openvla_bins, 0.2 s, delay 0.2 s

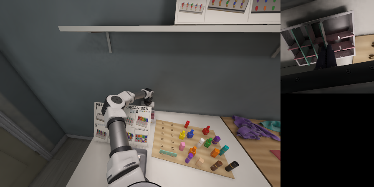R 63 178 861, 0 82 57, 99 8 -11, 2. Base. Camera 711, 0 -82 -57

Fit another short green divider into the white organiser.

128 128 128 128 128 128 0 128 128 128
